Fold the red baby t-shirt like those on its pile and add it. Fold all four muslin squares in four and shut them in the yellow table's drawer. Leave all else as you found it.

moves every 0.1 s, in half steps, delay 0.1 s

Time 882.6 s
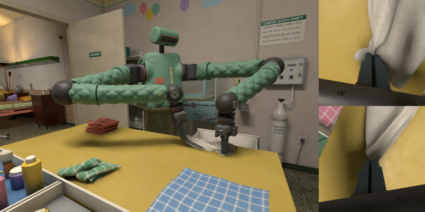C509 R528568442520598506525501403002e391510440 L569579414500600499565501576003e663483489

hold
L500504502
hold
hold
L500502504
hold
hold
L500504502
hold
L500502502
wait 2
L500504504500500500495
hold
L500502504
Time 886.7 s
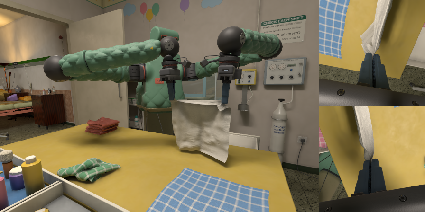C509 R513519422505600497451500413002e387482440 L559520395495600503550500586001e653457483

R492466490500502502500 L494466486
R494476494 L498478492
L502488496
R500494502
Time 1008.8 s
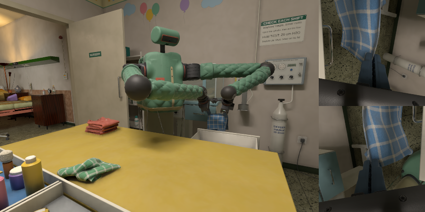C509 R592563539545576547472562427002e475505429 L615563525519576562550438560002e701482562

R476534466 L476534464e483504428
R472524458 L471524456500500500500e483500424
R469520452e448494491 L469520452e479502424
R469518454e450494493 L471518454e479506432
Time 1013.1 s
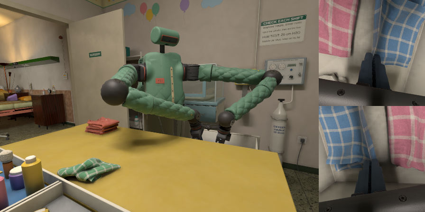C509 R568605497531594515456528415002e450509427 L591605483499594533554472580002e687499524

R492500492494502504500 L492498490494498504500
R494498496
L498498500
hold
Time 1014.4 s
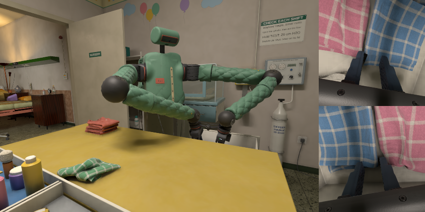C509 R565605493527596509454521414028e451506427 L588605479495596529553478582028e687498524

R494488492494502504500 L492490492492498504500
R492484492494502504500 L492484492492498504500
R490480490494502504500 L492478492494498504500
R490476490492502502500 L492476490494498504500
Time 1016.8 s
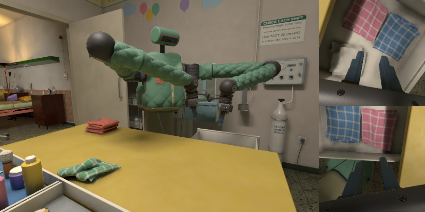C509 R552557480514599499477503403028e438461427 L586564472486599506526498597028e694482538

R427470457498466504500e410478519 L496478496498478498500
R425474457498468504500 L496480496498478498500
R425474455498468504500 L498482496498478498500
R423478455498468504500 L498484496498478498500
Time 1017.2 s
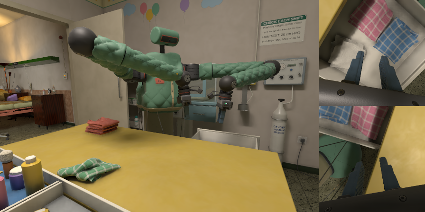C509 R537551470511599502501501400028e418456432 L585559471487599502509499600028e695481539

R421482453498466504500e412498529 L498484494500480498500
R421482453498466504500e414500531 L498486494500480498500
R421484453498466502500e416502535 L498486496498480498500
R421486455498468502500e418506537 L498488498498478498500
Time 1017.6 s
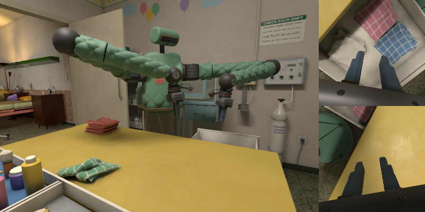C509 R521547460508600503525501403028e398455438 L585557469488599500494499600028e695480539

R421488455498468504500e420506537 L498488498500478498500
R423488455498468504500e426508537 L498490496500480498500
R421492453498466502500e430512539 L498490496500480498500
R423494453498466502500 L498490496500478500500
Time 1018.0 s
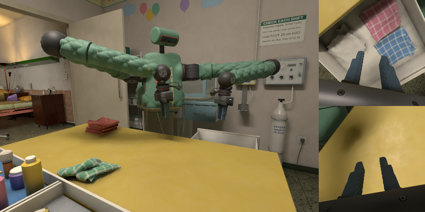C509 R505545450506600504547501412028e381455447 L585555468489599497479500598028e695479539

R421496451498466502500 L498490496500476500500
R421498453498466502500 L498492496500478498500
R423500453496466502500e448516537 L498490496500478498500e492492486
R425504453496466502500e456512535 L498490496500476500500
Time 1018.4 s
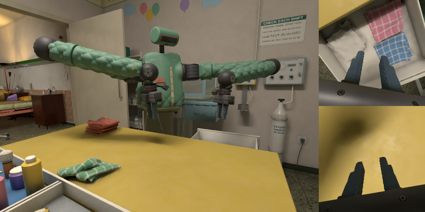C509 R489545440504600504567500426028e366459456 L585553467490599496463500593028e694479538

R425506453498466502500e460516532 L498490496500476500500
R425510455498468502500e460520532 L500492496500476500500
R423512453498466502500e460522532 L500492494500476498500
R425514453498466502500e466524528 L500492496500476498500
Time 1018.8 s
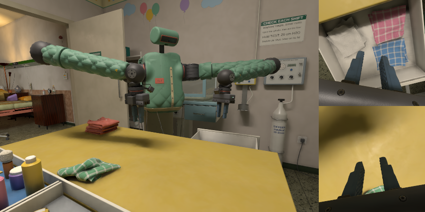C509 R473547430502600503583500445028e355462465 L585552466491599494447500585028e694477538

R425518453498466502500e470522526 L498492496500476500500
R427520453496468500500e476518524 L500492498502476500500
R427522455496468500500e476518524 L500494498502476500500
R427524455498468502500e482518518 L500492496500478500500
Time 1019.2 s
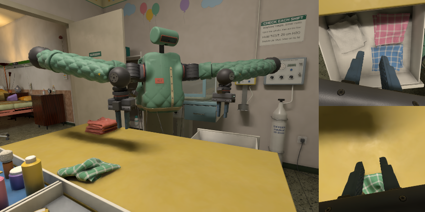C509 R458551420501600502594500466028e347466473 L585551465493600494433500575028e693477536

R427528455498468502500e484520516 L502494496500478500500
R431528455498470500500e486518514 L502496498500478500500
R431530457498470500500e488516512 L502496498500476500500
R440528463498472500500 L500496498500480500500
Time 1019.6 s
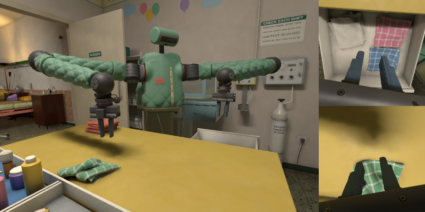C509 R443557410500600501599500489028e341470479 L585550464494600493422500563028e693477536

R450524469498478500500 L502496498500482500500
R466516478498484500500 L502498500500488500500
R478510486498488502500 L502498502500492500500
R490502494
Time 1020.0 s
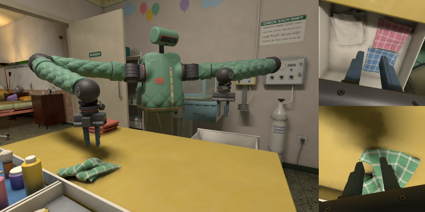C509 R432563403500600501600500505028e339473482 L585550463495600493415500552028e693476535

R498498498
hold
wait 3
R502494502 L502498502
R504494502 L504498502
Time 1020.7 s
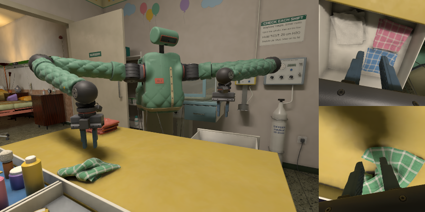C509 R430564401500600500600500508028e339473482 L585550463496600493414500551028e693476535

hold
hold
hold
R494502500500506500500
R488510498500514498500
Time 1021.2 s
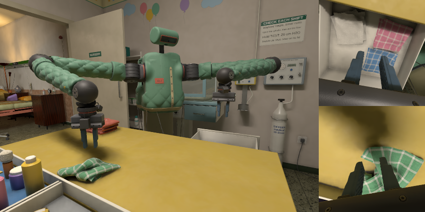C509 R431563401500600500600500508028e339473482 L586550463496600493414500551028e693477535

R480518496500522498500
R478524494500524500497
R482532494500522500500e510504486
R488536494498520500500
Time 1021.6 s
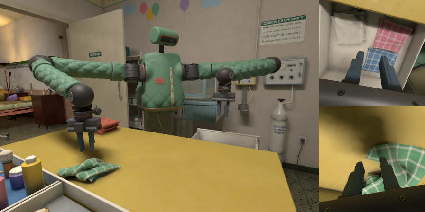C509 R427567400500600500600500494028e338475483 L586550463496600493414500551028e693477535

R496538496498516500500
R502538500500510500500
R512526498500506500500
R520516498
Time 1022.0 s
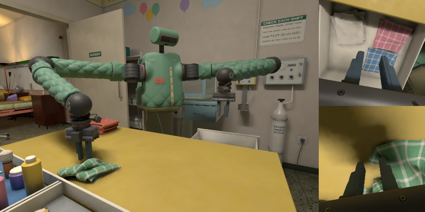C509 R425576399501600500599499483025e339476481 L586550463496600493414500551028e693476535

R520504498
R516498500
hold
R504498502
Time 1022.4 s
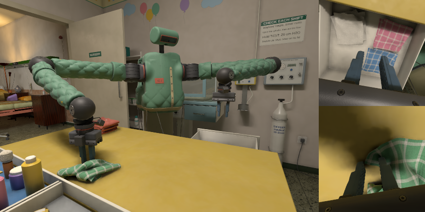C509 R429578398501600500598499482025e341477478 L586550463496600493414500551028e693476535

hold
hold
hold
R500498502
R500500502
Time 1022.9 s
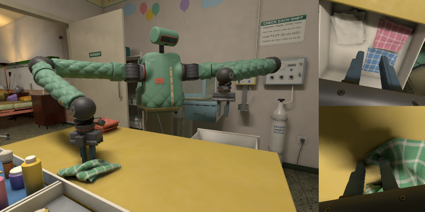C509 R429578398501600500598499482025e341477478 L586550463496600493414500551028e693476535

hold
R502502502500500500493
R502502502
R502502504500500500493
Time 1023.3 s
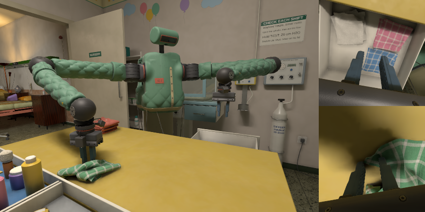C509 R429579398501600500598499482020e342477478 L586550463496600493414500551028e693476535

R500502504
R500502504500500502493
hold
R498502502500500500494
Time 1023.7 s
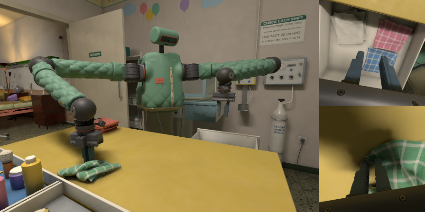C509 R429579398501600500598499482012e342477477 L586550463496600492414500551028e693476535

R498502502500500500494
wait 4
R500500504
hold
hold
R498502502
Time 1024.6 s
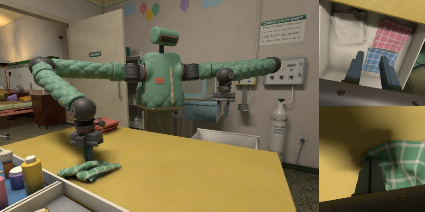C509 R429579398501600500598499482002e341477478 L586550463496600493414500551028e693476535

hold
hold
R500500504
hold
R500502502
hold
hold
R500500502
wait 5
R500502502
hold
hold
R500500502
hold
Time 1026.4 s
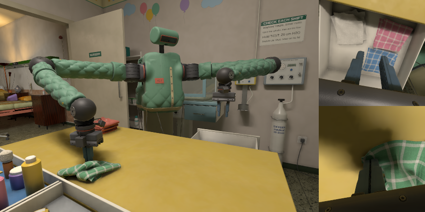C509 R429579398501600500598499482001e342478477 L586550463496600493414500551028e693476535

hold
hold
hold
hold
hold
hold
R500502502
hold
hold
R500500502
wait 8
R500502502
hold
R500500502
hold
hold
hold
hold
hold
R500496504
R500488504
R500480502
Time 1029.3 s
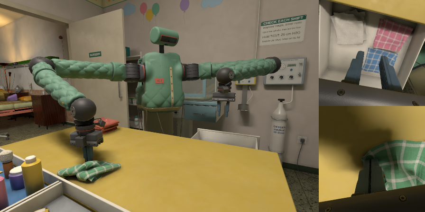C509 R429579398501600500598499482001e341478478 L586550463496600493414500551028e693476535

R502472502
R502472504500498502495
R502474504
R504482502
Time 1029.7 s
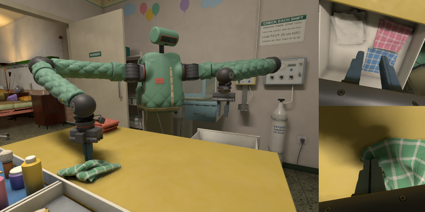C509 R429575398500600500598500482000e341477479 L586550463496600493414500551028e693476535

R502486502
R502492502
hold
hold
